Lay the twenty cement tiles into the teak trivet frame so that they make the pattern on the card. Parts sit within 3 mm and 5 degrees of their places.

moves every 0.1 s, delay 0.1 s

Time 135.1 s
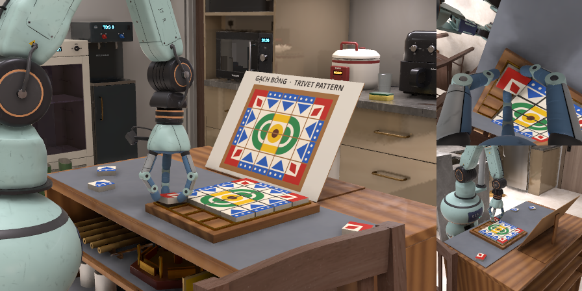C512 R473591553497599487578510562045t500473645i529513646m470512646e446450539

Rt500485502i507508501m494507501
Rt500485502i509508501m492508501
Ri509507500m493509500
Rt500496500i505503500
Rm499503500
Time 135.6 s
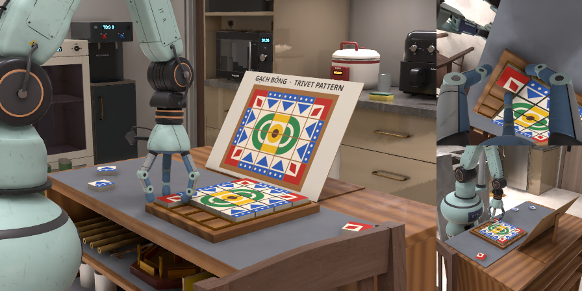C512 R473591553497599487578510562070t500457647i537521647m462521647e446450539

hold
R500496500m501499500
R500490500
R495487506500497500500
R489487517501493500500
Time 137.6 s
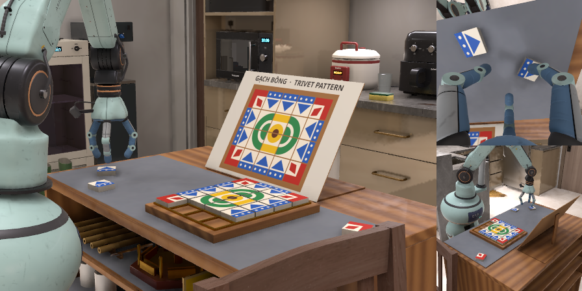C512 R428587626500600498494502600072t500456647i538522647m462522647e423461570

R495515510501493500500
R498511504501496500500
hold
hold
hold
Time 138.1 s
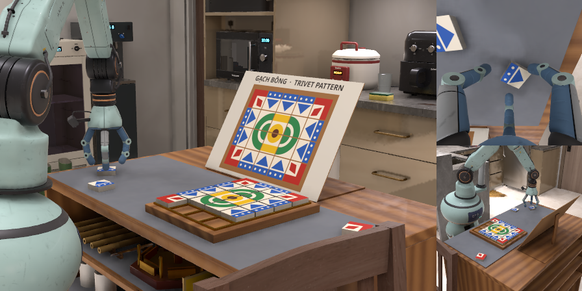C512 R426592631500600500485500599072t500456647i538522647m462522647e423464574

hold
R499510500t500507500i494496500m506497500
R499518501t500512500i489494500m510494500
R499514501t500512500i489494500m510494500
Rm507496500
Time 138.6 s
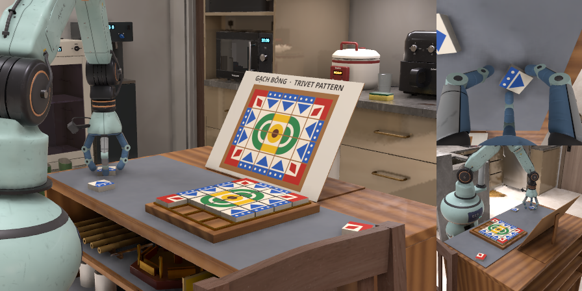C512 R425597631500600500485500599057t500464647i532518647m468518647e423466576

Rt500503499i496498499m504498499
Rt500504498i492496497m508496497
R500494500i492496497
R501487499
R504479493501503501500
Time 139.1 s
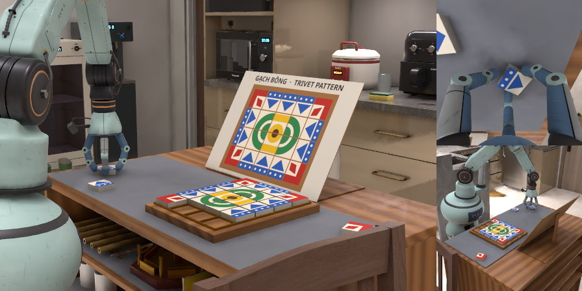C512 R425594631500600500485500599047t500472645i530515646m470514646e423465575

R509476485501507501500
R518480472500511502500
R525488460500514503500
R530494451500516503500
R532497447500518503500
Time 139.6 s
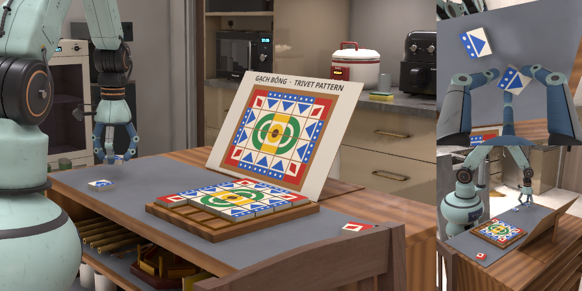C512 R434586617497600502503498600047t500472645i530514646m470514646e427457564

R532499446500518503500
R532500447499517503500
R532500446499517503500
R532500447499517503500
R533500446499517503500
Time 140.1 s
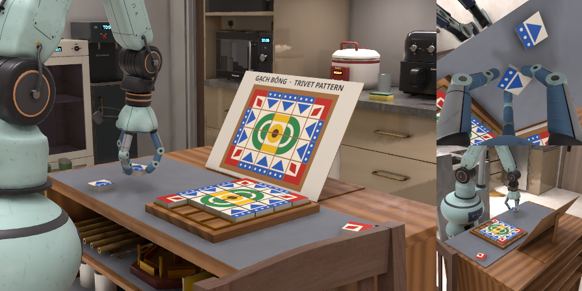C512 R452586588491600504535499594047t500472645i530514646m470514646e435450548

R533500447498517503500
R532500447498517503500
R532501447498517503500
R530500451498516503500
R528500454498515503500
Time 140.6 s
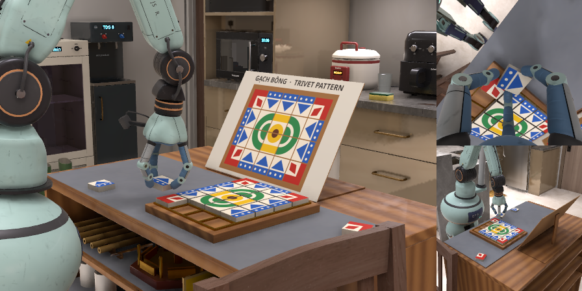C512 R469586559486599506563504577047t500472645i530514646m470514646e443448535

R524500462498512503500
R520501469498509502500
R514501478498507501500
R509500486498505501500
R505500493
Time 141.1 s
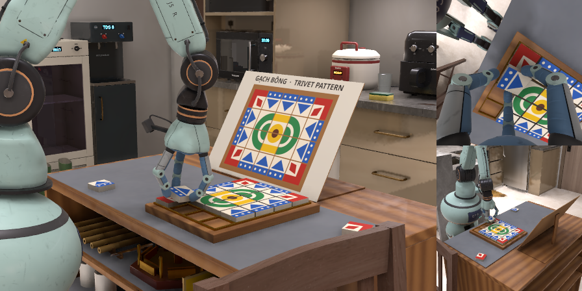C512 R480586542482598507577509563047t500472645i530514646m470514646e450449527

hold
R501500500
hold
hold
hold
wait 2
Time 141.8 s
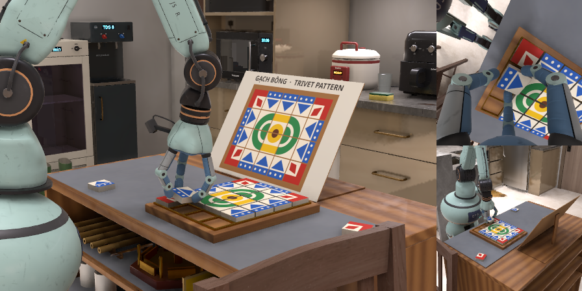C512 R481586541482598507577510563047t500472645i530514646m470514646e450449527

R501508500498500502500
R502514500496500503500
R504512500497500503500
R504505500
R502501499
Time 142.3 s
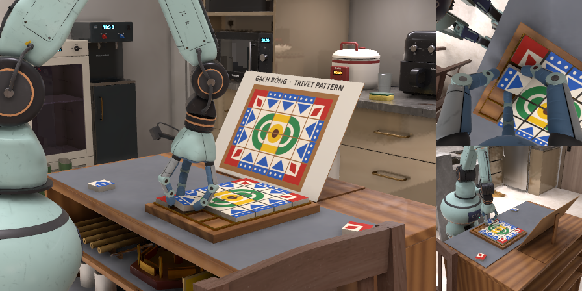C512 R482591541479598503577515562047t500472645i530514646m470514646e455452529

hold
hold
hold
hold
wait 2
Rt500497500i495501498m504500499
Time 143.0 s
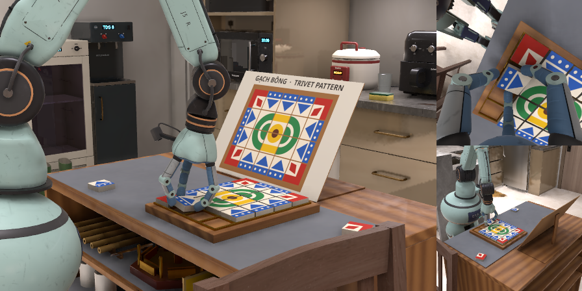C512 R482591541479598503577515563046t500472645i530514646m471514646e456453529

Rt500490501i502505500m497504500
Rt500485502i507508501m492507501
Rt500487502i507508501m491508501
Rt500492501
Rt500497500i503502500m497502500
hold
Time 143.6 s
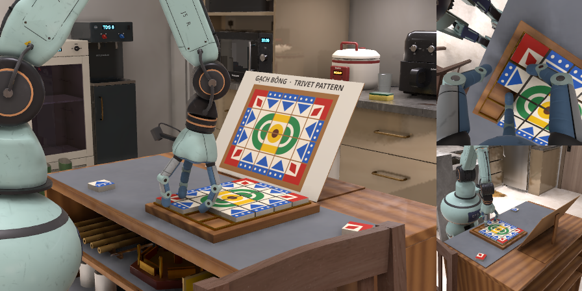C512 R482591541479598503577515562070t500457647i537522647m463522647e456453529

R500499500
R500494500
R499489501500499500500
R493487508501494499500
R484487518502487498500
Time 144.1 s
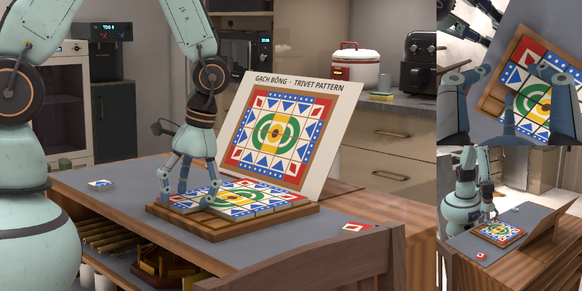C512 R482587541479598503576514564072t500456647i538522647m462522647e454451529

R474491528504478496500
R466496536505471496500
R462499541505467496500
R460500544505464495500
R459500545505463495500
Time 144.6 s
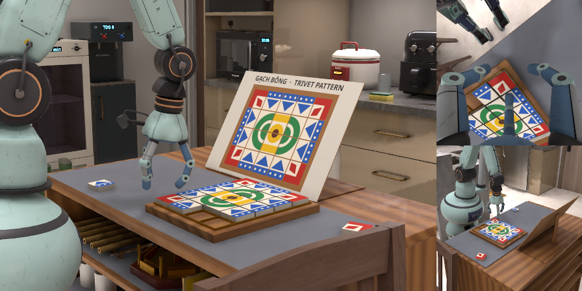C512 R463584561487599501531504595072t500456647i538522647m462522647e439446535

R458500546505463495500
R458500546504463496500
R458500545503463496500
R460501543502464497500
R464503540502467497500
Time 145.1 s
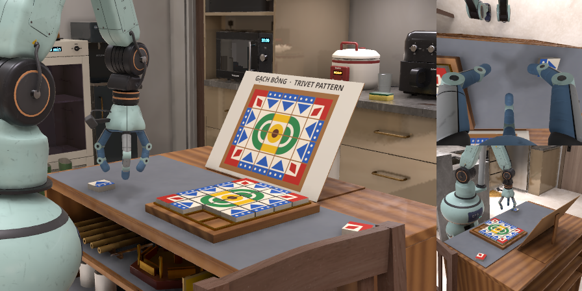C512 R443584583495600500470499595072t500456647i538522647m462522647e431446542

R471510532501473497500
R479516523501478498500
R488517513501484499500
R495514506501489500500
R498509502501494500500
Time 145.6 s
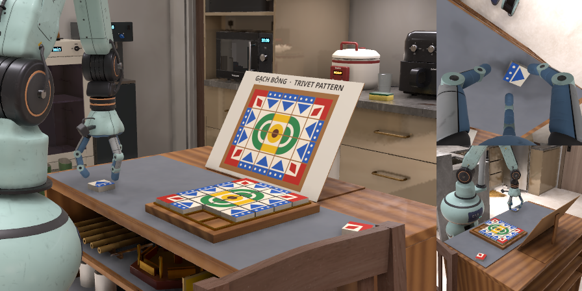C512 R431591596500600500433500574072t500456647i538522647m462522647e426451555

hold
hold
R501500500500500500500
hold
R500500500
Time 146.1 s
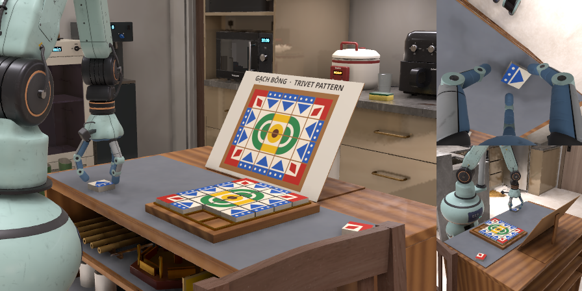C512 R431592596500600500430500572072t500456647i538522647m462522647e427452557

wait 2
R499510500t500505500i496497500m504498500
R498518501t500512500i489494500m510494500
R499513501t500512500m510494500
R500504501t500512500i489494500m511494500
Rt500502499i497498499m503498499
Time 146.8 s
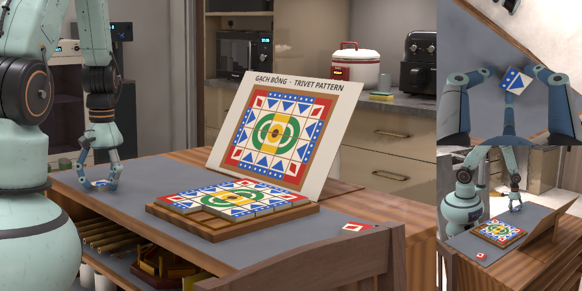C512 R430597596500600500430500572055t500465647i531518647m469518647e427455561

Rt500503498i493496497m507497497
R500495500t500502498i492496496m508496497
R501487499500501500500
R504479494500506500500i492498498
R510476488500512501500
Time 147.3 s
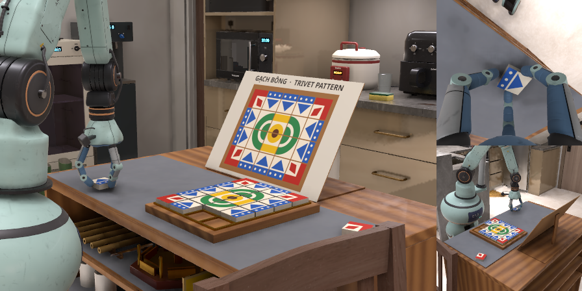C512 R431595596500600500431500572047t500472645i529514646m470514646e427454559

R520481477500520502500m508499498
R530487466500526503500
R536494459500529504500
R539498456500530504500
R540500455499532503500
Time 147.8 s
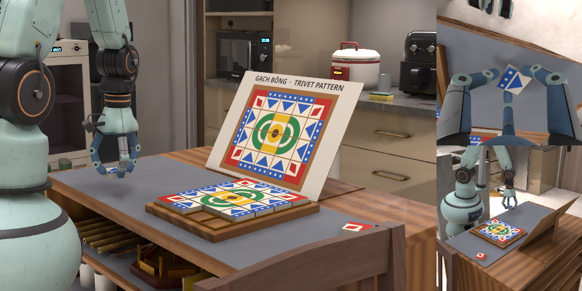C512 R443586582495600502463497593047t500472645i530514646m470514646e431447544

R540500455498532503500
R540500454498532504500
R539500455498531504500
R540501454497532504500
R539501455496531504500
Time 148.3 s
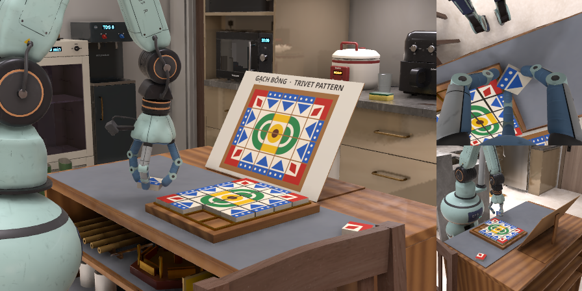C512 R465586558489599505522497597047t500472645i530514646m470514646e440446533

R538501458496529504500
R535501461496527504500
R530501467496523504500
R523500473496518503500
R516500481497513502500
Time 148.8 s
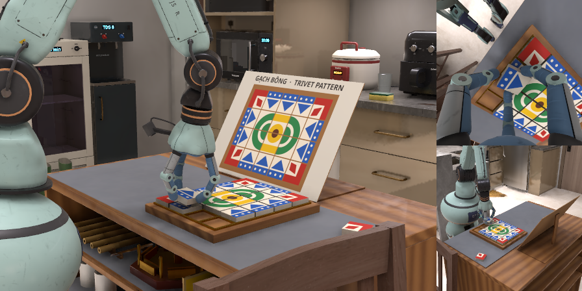C512 R484586537483598507568506574047t500472645i530514646m470514646e451449525

R511500488498509501500
R506500494
hold
hold
R500500500
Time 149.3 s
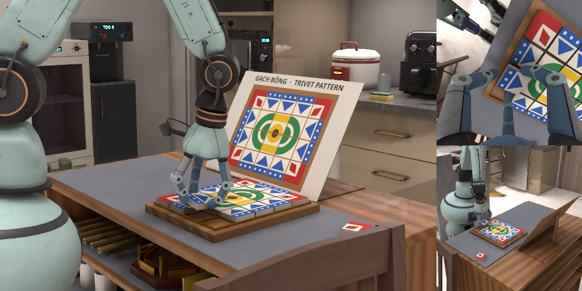C512 R489586531482598507577510563047t500472645i530514646m470514646e455451523

hold
hold
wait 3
R501509500500501499500
R501516499
R503513499
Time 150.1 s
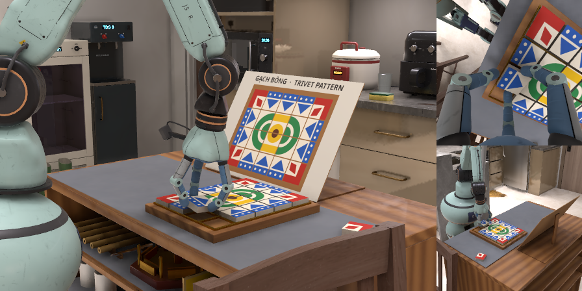C512 R489589531483598506577509563047t500472645i530514646m470514646e456451523

R504505500
R503501500
hold
hold
hold
hold
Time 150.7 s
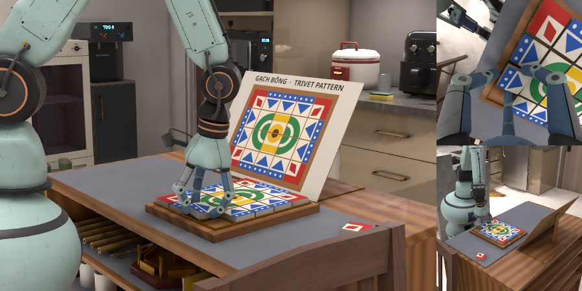C512 R490591531483598507577509563046t500472645i531513646m471514646e459454524

hold
Rt500499500i492499498m506500498
Rt500494501i497502499m501502500
Rt500488502i504506501m494506501
Rt500486502i507508501m491508501
Rt500489501i507508501m491508501
Ri506506500m495504500
Ri503503500
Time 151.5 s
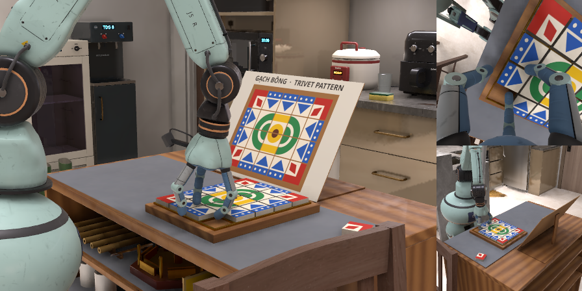C512 R491591531483598507578509563069t500457647i537521647m463521647e459453523

Ri501501500
R500498500
R500492500i499499500
R504487499
R515486497500498499500
